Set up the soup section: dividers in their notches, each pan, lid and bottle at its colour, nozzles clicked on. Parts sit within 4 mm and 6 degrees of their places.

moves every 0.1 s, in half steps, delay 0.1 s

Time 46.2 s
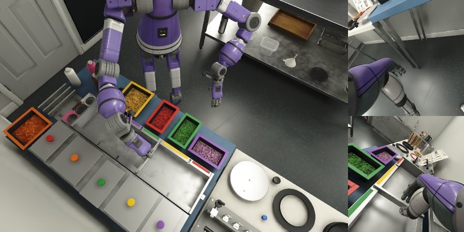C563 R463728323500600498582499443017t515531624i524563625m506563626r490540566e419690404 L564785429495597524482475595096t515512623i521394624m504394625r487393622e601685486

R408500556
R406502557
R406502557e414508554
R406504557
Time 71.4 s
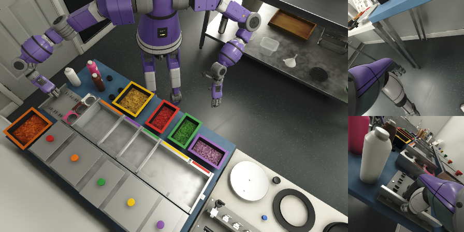C563 R333754412500600501582500443003t515538624i524555626m506555625r490541562e366682462 L564785429495597524482475595096t515512623i521394624m504394625r487393622e601685486

Rr500500497
hold
Rr500501497
hold
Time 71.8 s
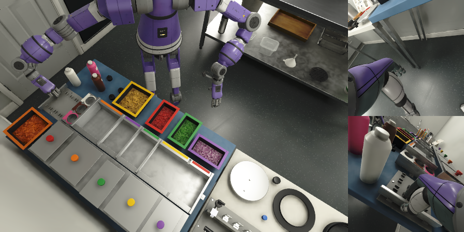C563 R333754412500600501582500443003t515538624i524555626m507555625r490541559e366682462 L564785429495597524482475595096t515512623i521394624m504394625r487393622e601685486

Re508514501
Rr500501498e513526498
Re514524495
Re511518495
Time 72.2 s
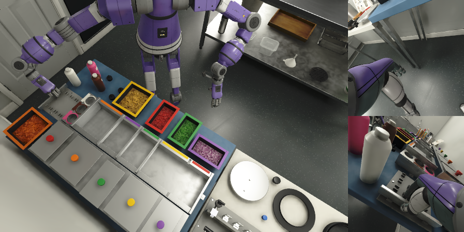C563 R333754412500600500582500443003t515538624i524555626m507555625r490542556e368686462 L564785429495597524482475595096t515512623i521394624m504394625r487393622e601686486

hold
hold
hold
R500478500
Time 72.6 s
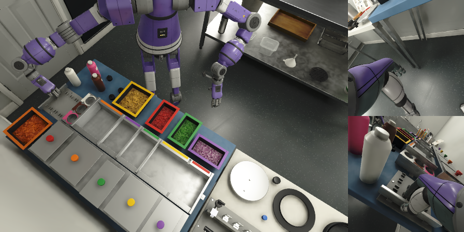C563 R333754412500600500582500443003t515538624i524555626m507555625r490542556e368687461 L564785429495597524482475595096t515512623i521394624m504394625r487393622e601686486

R500454500
R503426498
R508408494
R526404484
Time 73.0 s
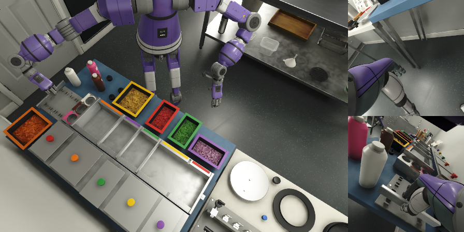C563 R333742411500600501582500443003t515538624i524555626m507556625r490542556e367685467 L564785429495597524482475595096t515512623i521394624m504394625r487393622e601686486

R545412473
R565436461501500502500
R582458449
R590478443501500502500
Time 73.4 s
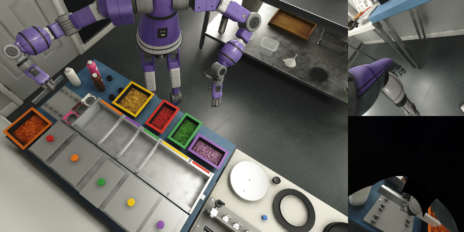C563 R344726405498600501582502443003t515538624i524555626m507556625r490542556e367685471 L564785429495597524482475595096t515512623i521394624m504394625r487393622e601686486

R593488441
R591492442500500500500
R591494442498500501500
R591492442500500503500
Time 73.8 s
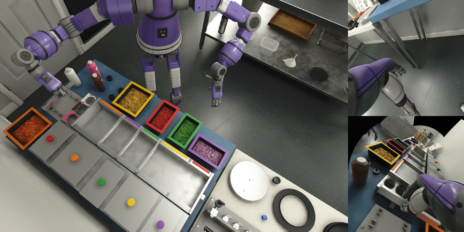C563 R363724392497600502582504443003t515538624i524555626m507556625r490542556e369688468 L564785429495597524482475595096t515512623i521394624m504394625r487393622e601686486

R595492440
R593492441500500500500
R593492441500500500500m499489494r500501500
R593492441500500503500
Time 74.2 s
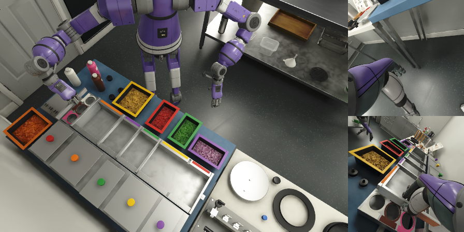C563 R382722380495600503582506443003t515538624i524555626m507556625r490542556e368687459 L564785429495597524482475595096t515512623i521394624m504394625r487393622e601686486

R592492439
R590492440
R590492440500500500500
R592492439501500502500
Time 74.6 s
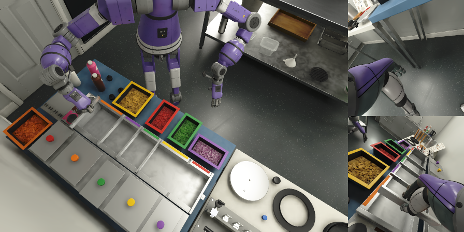C563 R402720368494600504582507443003t515538624i524555626m507556625r490543556e370684446 L564785429495597524482475595096t515512623i521394624m504394625r487393622e601686486

R592492439500500503500
R593492441
R595490440498500501500
R591490442500500503500
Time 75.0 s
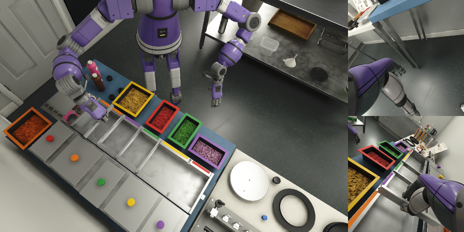C563 R421719355492600505582509443003t515538624i524555626m507556625r490543556e381688428 L564785429495597524482475595096t515512623i521394624m504394625r487393622e601686486

R591490442
R590492443501500502500
R582496449
R558508464
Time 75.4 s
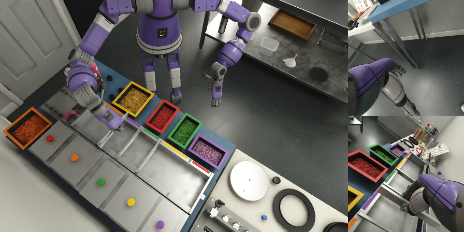C563 R440717343491599507582512444003t515538624i524555626m507556625r490543556e396689414 L564785429495597524482475595096t515512623i521394624m504394625r487393622e601686486

R532522482498500501500
R511518495
hold
hold
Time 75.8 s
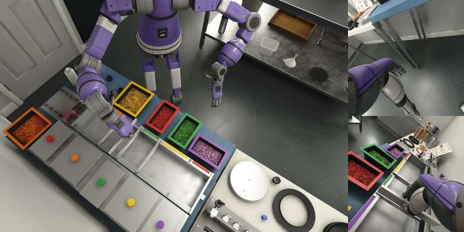C563 R446720339490599506582512444003t515538624i524555626m507556625r490543556e400690411 L564785429495597524482475595096t515512623i521394624m504394625r487393622e601686486

hold
B500501500
B504504500
R500500500 B510510500
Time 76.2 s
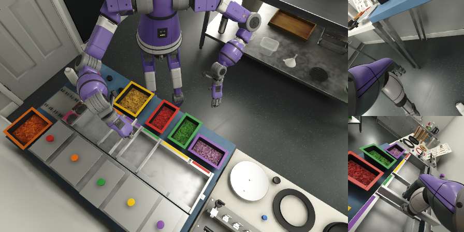C563 R446720339490599506582512444003t515538624i524555626m507556625r490543556e401690411 L565785429495597524482475595096t515512623i521394624m504394625r487393622e602686486

B518518500
B525525500
B530530500
B533533500
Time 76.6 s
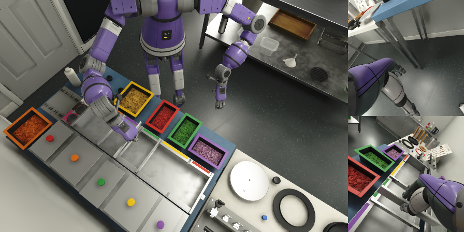C563 R456720333490599506582511444003t515538624i524555626m507556625r490543556e412690404 L574785422495597524482475595096t515512623i521394624m504394625r487393622e613686478

B534534500
B534533500
B531531500
B526527500
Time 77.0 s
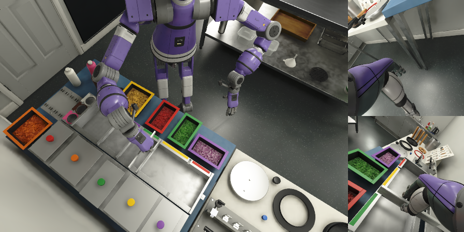C563 R473720321490599506582512444003t515538624i524555626m507556625r490543556e429690392 L591785411495597524482475595096t515512623i521394624m504394625r487393622e629686467

B521521500
B514514500
B507507500
hold
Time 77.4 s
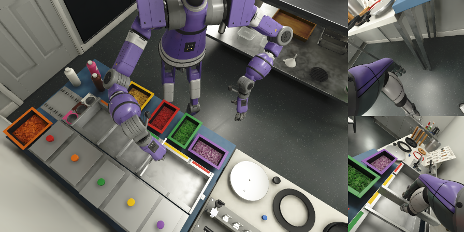C563 R483721315490599506582512444003t515538624i524555626m507556625r490543556e437690387 L601785404495597524482475595096t515512623i521394624m504394625r487393622e637686462

hold
hold
Rt504522491m499488494
hold
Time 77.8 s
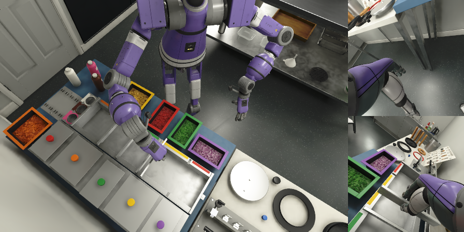C563 R482720315490599506582512444003t515538624i524555626m507556625r490543556e436690387 L600785405495597524482475595096t515512623i521394624m504394625r487393622e637686462

hold
hold
R505484497
R516470491
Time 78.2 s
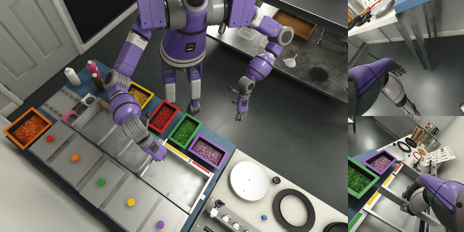C563 R482720315490599506582512444003t516538624i524555626m508555625r490543556e437690387 L601785404495597524482475595096t515512623i521394624m504394625r487393622e637686462

R540476476
R561498461501500502500
R577510453
R582512449500500503500
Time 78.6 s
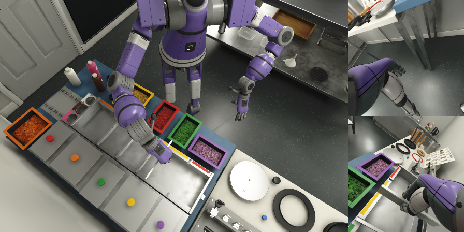C563 R492717309490599507582512444003t516538624i524555626m508555625r490543556e448687379 L601785404495597524482475595096t515512623i521394624m504394625r487393622e637686462

R582516449
R577522453500500503500
R554542466
R530558481
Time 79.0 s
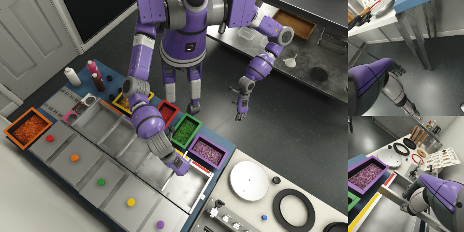C563 R508722299488599508582514444003t516538624i524555626m508555625r490543556e465682372 L601785404495597524482475595096t515512623i521394624m504394625r487393622e637686462

R511558492m497487493
R503542498
R499522498
R498508501498500501500m500489494
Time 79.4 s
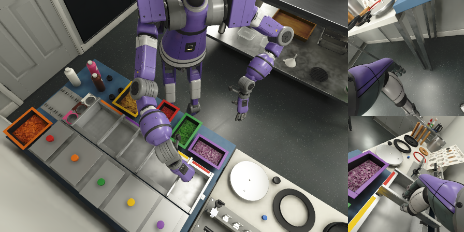C563 R510732297488599507582514444002t515538624i524555626m505555625r490543556e468683373 L601785404495597524482475595096t515512623i521394624m504394625r487393622e637686462

R500498500
hold
hold
hold
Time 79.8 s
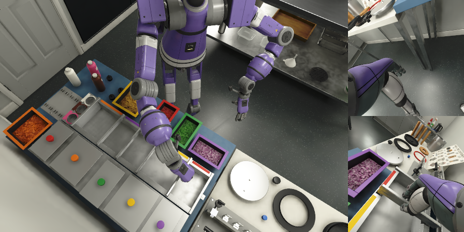C563 R510732297487599507582514444003t515538624i524555626m506555625r490543556e468684373 L601785404495597524482475595096t515512623i521394624m504394625r487393622e637686462

R500512500497500502500
R500526500495498503500
R500528503
R501518502
R503508505
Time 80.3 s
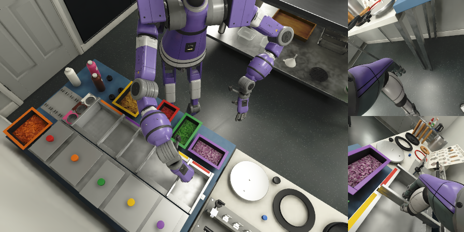C563 R510737297486599505582514444002t516538624i524555626m506555625r490543556e468686374 L601785404495597524482475595096t515512623i521394624m504394625r487393622e637686462

R505504507
R507506503
R506508498500500497500
R502508499496500491500
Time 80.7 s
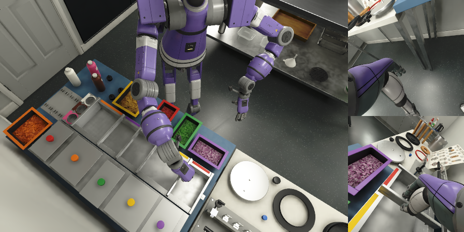C563 R511738298486599505582514444003t516537624i524555626m506555625r490543556e469686374 L601785404495597524482475595096t515512623i521394624m504394625r487393622e637686462

R496510501490500483500
R494514502486500480500
R492514503487500482500t502518494i498492497m500492496
R495508503492500489500t501506498i499497499m500497499
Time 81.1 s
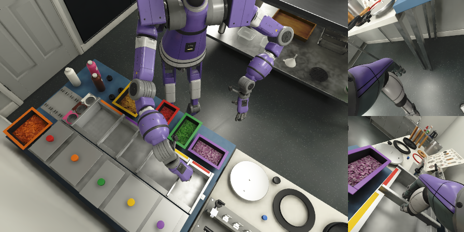C563 R511740298497600498583501444003t515537624i524554625m506555625r490543556e463693379 L601785404495597524482475595096t515512623i521394624m504394625r487393622e637686462

R498504501497500495500t500499500i500501500m500501500
Rt500499500i500501500
Rt500499500i500502500m500502500
Rt500498500i500502500m500502500
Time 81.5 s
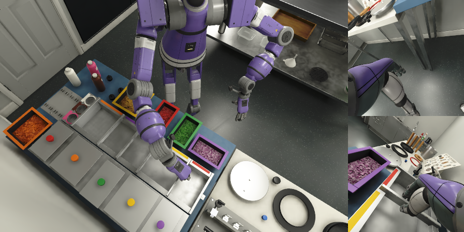C563 R511741298501600495583496444007t515535625i524556626m506556625r490543556e462694380 L601785404495597524482475595096t515512623i521394624m504394625r487393622e637686462

Rt500495500i500506500m500506500r500499502
Rt500496500m500505500r500499505
Rt500498500r500499505
Rr500499505
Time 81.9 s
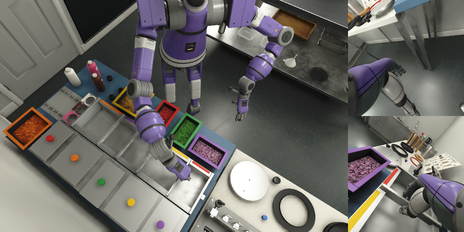C563 R510741298501600495583497444016t515531625i524562626m506562625r490542559e462694380 L601785404495597524482475595096t515512623i521394624m504394625r487393622e637686462

Ri499500500r500499505
Rr500499504
Rr500499503
hold
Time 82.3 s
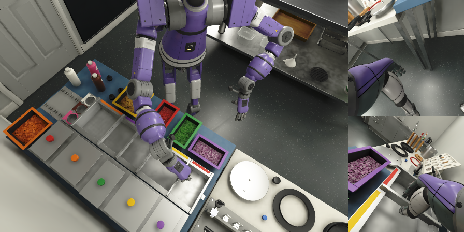C563 R510741298501600495583497444017t515531625i523562626m506562625r490541565e462694380 L601785404495597524482475595096t515512623i521394624m504394625r487393622e637686462

hold
R498478501
R494454502t500499500i500502500m500502500
R475436510500504500500t500493500i500508500m500508500
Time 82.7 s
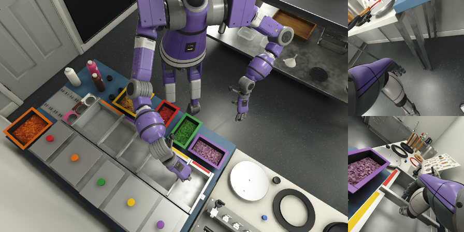C563 R510737298501600495583496444017t515530625i523563626m506563625r490540566e460693380 L601785404495597524482475595096t515512623i521394624m504394625r487393622e637686462

R454430521502508499500t500487500i500513500m500513500
R431442534503510500500t500484500i500516500m500516500
R414456542503512500500t500484500i500516500m500516500
R408468544503514500500
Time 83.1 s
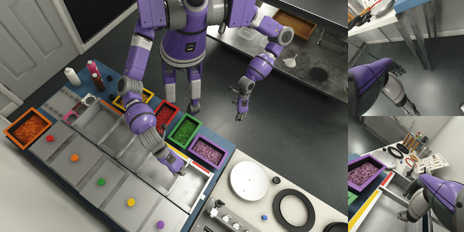C563 R497724304500600495578497438052t515514625i523581626m506581625r490540566e446694384 L601785404495597524482475595096t515512623i521394624m504394625r487393622e637686462

R405468543502516499500
R408468544503514498500
R408468544504514499500
R405466543503514500500
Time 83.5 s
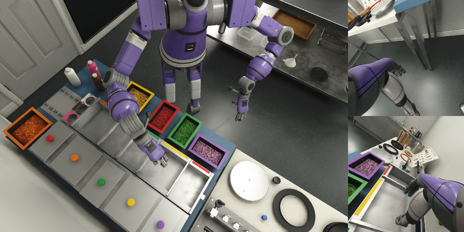C563 R477717314501600496571497430063t515508625i523586626m506586625r490540566e430693394 L601785404495597524482475595096t515512623i521394624m504394625r487393622e637686462

R405468543503514500500e424472552
R411470541503514500500
R421474537502514499500
R444494528502510499500
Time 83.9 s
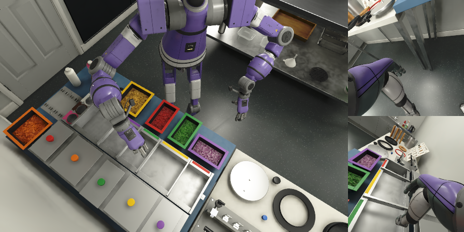C563 R459711323500600497563498423063t515508625i523586626m506586625r490540566e415687406 L601785404495597524482475595096t515512623i521394624m504394625r487393622e637686462

R467514516
R486516505
hold
hold
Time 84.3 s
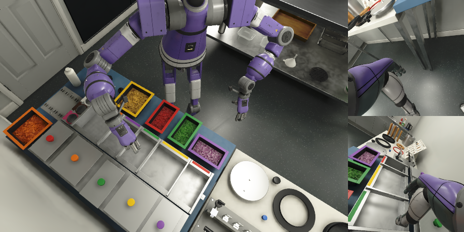C563 R454713325500600498562498421063t515508625i523586626m506586625r490540566e413686410 L601785404495597524482475595096t515512623i521394624m504394625r487393622e637686462

hold
B499499497
B496496487
B492493472
B487490457
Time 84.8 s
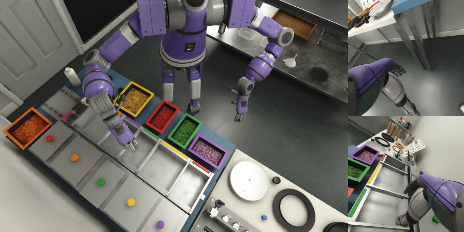C563 R448713329500600498559498419063t515508625i523586626m506586625r490540566e409686415 L597785402496597525486475596096t515512623i521394624m504394625r487393622e636686458

B483487445
B480484434
B479483429
B478482425
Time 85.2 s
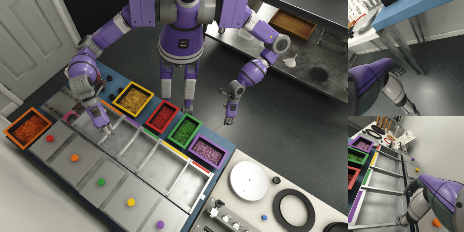C563 R418713351500600498543498410063t515508625i523586626m506586625r490540566e396686442 L578785396501597525503475597096t515512623i521394624m504394625r487393622e626686444

B478482425
B478483428
B481486437
B484487444
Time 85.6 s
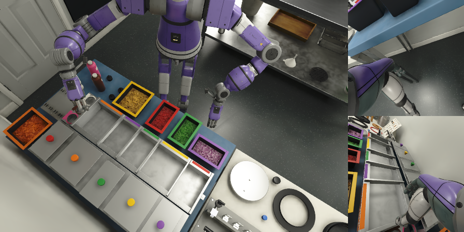C563 R389713382500600498523498403063t515508625i523586626m506586625r490540566e387687476 L555785393506597524524475594096t515512623i521394624m504394625r487393622e613686430

B488490457
B492493471
B496497487
hold
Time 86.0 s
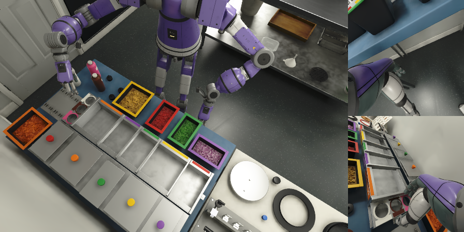C563 R379713398500600498514498401063t515508625i523586626m506586625r490540566e385687492 L545785393508597523532475591096t515512623i521394624m504394625r487393622e606686424

hold
hold
hold
hold
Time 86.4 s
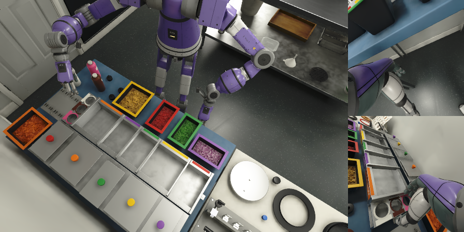C563 R379713397499600498514498401063t515508625i523586626m506586625r490540566e385686491 L546785393508597523532475591096t515512623i521394624m504394625r487393622e606686425

hold
hold
R487502519500504500500
R471504543500508500500
R456508566502512499500
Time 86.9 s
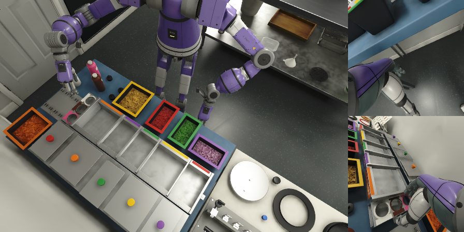C563 R377713400499600498513498401063t515508625i523586626m506586625r490540566e385685496 L546785393508597523532475591096t515512623i521394624m504394625r487393622e606686425

R448510582502514499500
R439510590502516499500e510488579
R439510593503516500500e520506569
R439512593503516500500
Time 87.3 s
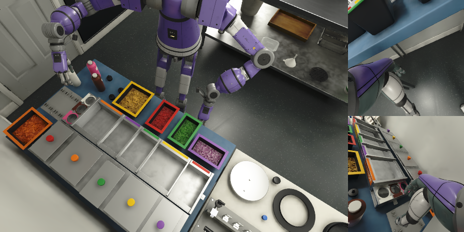C563 R366715417500600499502499400063t515508625i523586626m506586625r490540566e387683512 L546785393508597523532475591096t515512623i521394624m504394625r487393622e606686425

R443514585503514500500
R460520561502510499500
R479530532502506499500
R494524512
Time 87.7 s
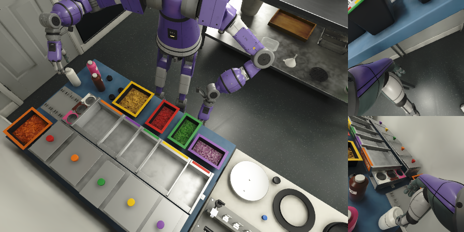C563 R356718433500600499493499400063t515508625i523586626m506586625r490540566e392687519 L546785393508597523532475591096t515512623i521394624m504394625r487393622e606686425

hold
R500502500
R500500500
R500502500
R500516500
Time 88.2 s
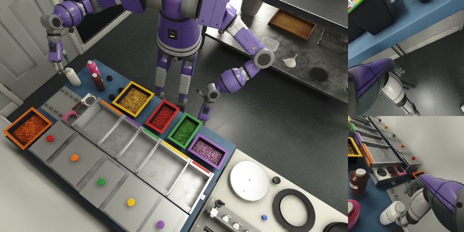C563 R356720433500600500493500400063t515508625i523586626m506586625r490540566e392688519 L546785393508597523532475591096t515512623i521394624m504394625r487393622e606686425

R500536500
R500550500
R500554500t500501500i500498500m500497500
R500546500t500503500i500496500m500496500
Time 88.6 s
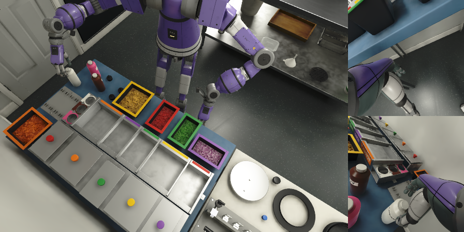C563 R356728433500600500493500400063t515508625i523586626m506586625r490540566e394691519 L546785393508597523532475591096t515512623i521394624m504394625r487393622e606686425

R500532500m500496500
R500516500t500503500
Rt500501500
Rt500508499i500496499m500495499r500500498
